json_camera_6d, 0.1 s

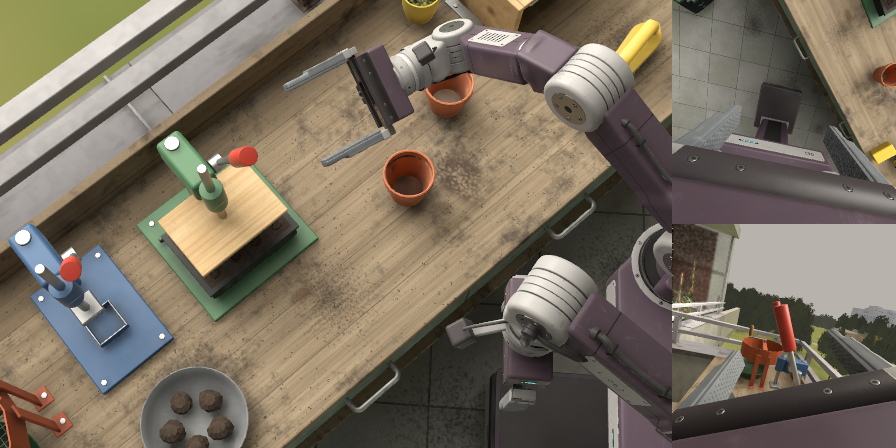R -35 -147 1306, -84 48 -25, -44 -88 -17, 110. L 215 160 1102, 4 34 94, 8 -94 33, 110. Camera 1616, -4 -33 -94
{"right": {"position": [-0.035, -0.147, 1.306], "rotation": [0.305, 0.032, -0.952, -0.444, -0.879, -0.172], "gripper": 0.110}, "left": {"position": [0.215, 0.160, 1.102], "rotation": [-0.996, -0.067, 0.063, 0.084, -0.939, 0.333], "gripper": 0.110}}

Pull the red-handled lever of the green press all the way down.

{"done": true}
